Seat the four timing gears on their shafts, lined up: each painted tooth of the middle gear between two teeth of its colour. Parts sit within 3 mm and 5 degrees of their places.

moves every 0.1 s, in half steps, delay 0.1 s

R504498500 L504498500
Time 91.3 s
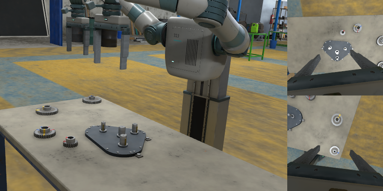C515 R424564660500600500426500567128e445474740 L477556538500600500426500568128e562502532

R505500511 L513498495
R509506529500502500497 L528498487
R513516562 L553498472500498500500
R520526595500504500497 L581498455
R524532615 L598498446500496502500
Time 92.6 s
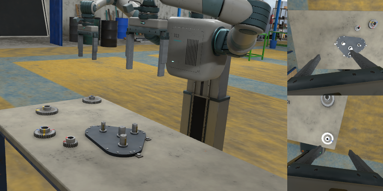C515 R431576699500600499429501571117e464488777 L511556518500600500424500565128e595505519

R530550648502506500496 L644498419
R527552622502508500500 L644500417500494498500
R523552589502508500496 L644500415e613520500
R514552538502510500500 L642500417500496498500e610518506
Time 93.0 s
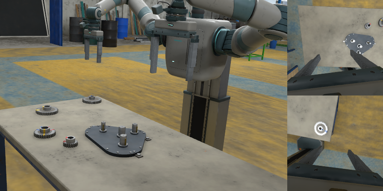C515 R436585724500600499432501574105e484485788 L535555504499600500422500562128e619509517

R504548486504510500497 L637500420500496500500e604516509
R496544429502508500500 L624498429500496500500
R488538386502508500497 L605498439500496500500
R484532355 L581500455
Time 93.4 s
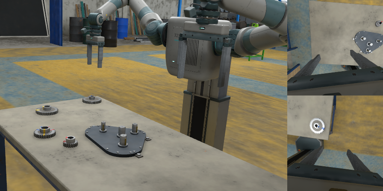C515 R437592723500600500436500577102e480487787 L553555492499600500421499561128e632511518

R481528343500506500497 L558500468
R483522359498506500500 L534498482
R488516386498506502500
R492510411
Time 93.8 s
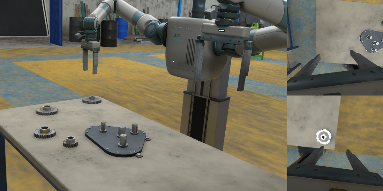C515 R434597700500600501438499578096e456503778 L564556486499600500420499560128e639513519

R493508421498504502500
R492510427 L504498502500498500500
R492512429498504500497
R492510429
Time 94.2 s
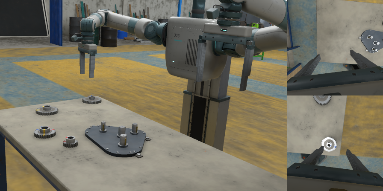C515 R432598687500600500440500580096e443526771 L565555485500600500420500560128e639513519

R492510427500504500500
R492508425
R492512407
R487514380502504502495e452608346
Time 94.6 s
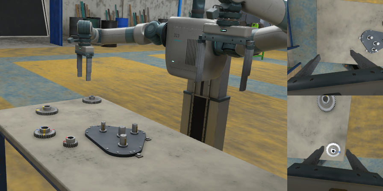C515 R430600675500600500441501581093e435554758 L565555485500600500420500559128e639513519

R486518354500504502500e448564333
R482518337500506502497e446516331
R482518331500506502500e449480342
R480520331500506502500e456460350
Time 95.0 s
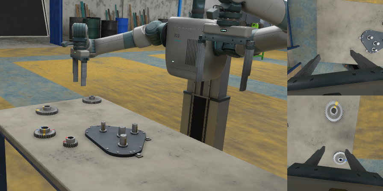C515 R427604651501600500444500583085e425566727 L565556485500600500420500559128e639513519

R480520331498506502500e463446355
R478522333498506502495e472438354
R476522332498506502500e484454349
R476522332498506502497
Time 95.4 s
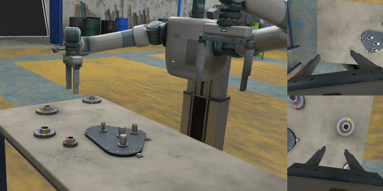C515 R424607628501600501446499584080e420560710 L565556485500600500420500559128e639513519

R476522330498506502500
R478522331496506502497
R478522331496506502500
R478524333496506502500
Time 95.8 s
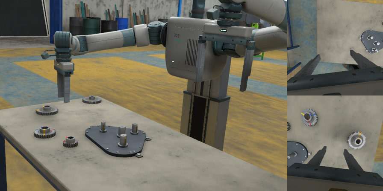C515 R420610601501600502448499586074e421557684 L565556485500600500420500559128e639513519

R478526333498506502500
R480530335498506502496
R480534349498506502500
R482540369
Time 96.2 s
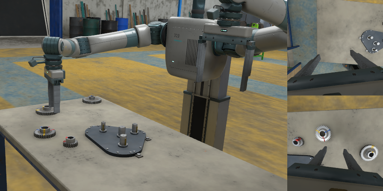C515 R417614575501600502451499587070e429556658 L565556485500600500420500559128e640513519

R486544406496504504500
R490544445
R492534477
hold
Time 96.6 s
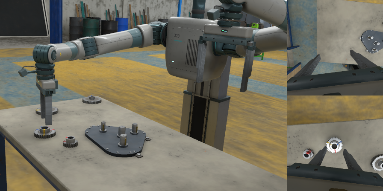C515 R414621556500600501453499588070e441554637 L565556485500600500420499559128e640513519

R498510502
hold
hold
hold
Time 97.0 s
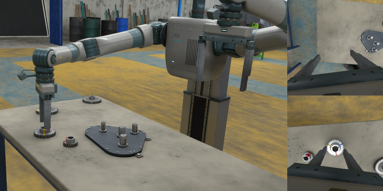C515 R414623556500600500453500588070e441555637 L565556485500600500420500559128e640513519

hold
hold
L499496506
R499498506 L499494508
hold
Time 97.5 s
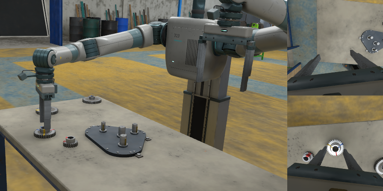C515 R414623555500600500453500588070e441555637 L565556485500600500420499559128e640513519

hold
R501498506
hold
hold
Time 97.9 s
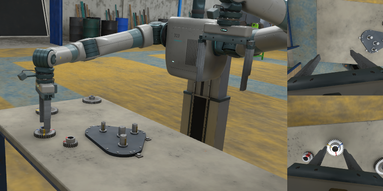C515 R414623556500600500453500588070e440555638 L565555486500600500420499559128e640513519

hold
R500510502
R498524502
R498532502
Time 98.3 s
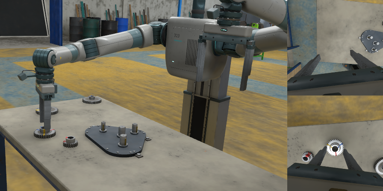C515 R414623556500600500453500588070e440555638 L565555486500600500420499559128e640513519

R498530502
R498520502500500500500
R500510504500500500460
R500502504500500500460
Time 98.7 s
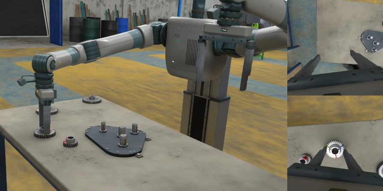C515 R413628556500600500453500589070e442557637 L565555486500600500420499559128e640513519

R502498504500500500460
R500498504500500500490
R502496504500500500490
R502482504500500500490
R508462503
R530436503500502500500
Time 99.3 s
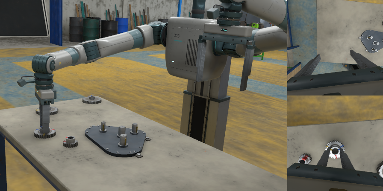C515 R413629556500600500453500588040e442557636 L565555486500600500420499559128e640513519

R558414502
R596412506
R626422506500502500500e491496513
R648440506500504498500e500508504
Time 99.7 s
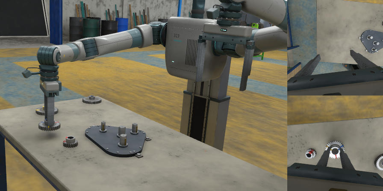C515 R422617556499600500454500589040e438554640 L565555486500600500420499559128e640513519

R658458505500504498500e509516495
R665470504500504498500
R666478506500504498500e519502476
R668482506500504498500e524496468
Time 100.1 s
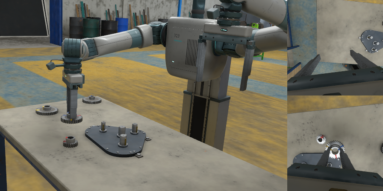C515 R443611556499600500456500590040e439556640 L565555486500600500420499559128e640513519

R666484506500504498500e522476466
R664488506500504498500e531478455
R656492507500504498500e537488452
R636498507500504498500e539502456
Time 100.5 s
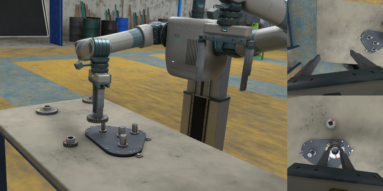C515 R472609556499600500458500591040e443553634 L565555486500600500420499559128e640513519

R612506506
R576514504
R544518503
R522514502
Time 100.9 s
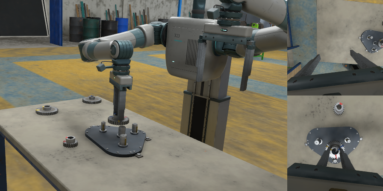C515 R488610556500600500460500591040e447555630 L565555486500600500420499559128e640513519

hold
hold
hold
hold
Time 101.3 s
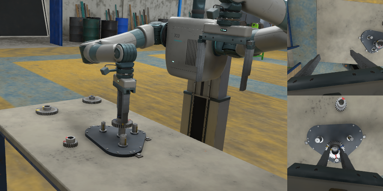C515 R490613556500600500460500591040e448556629 L565555486500600500420500559128e639513519

R500500504
R500506504500502500500
R500514504
R502520504
R502524504
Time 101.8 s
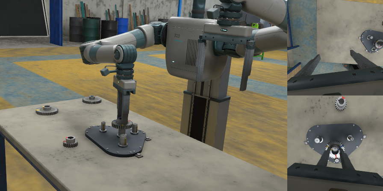C515 R490615556500600500460500592040e448558629 L565555486500600500420499559128e640513519

R500528504
R500528504
R500528504
R500526504
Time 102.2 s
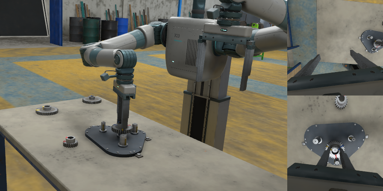C515 R490619556500600500460500592040e449560630 L565555486500600500420499559128e640513519

R502522504
R500514504
hold
hold
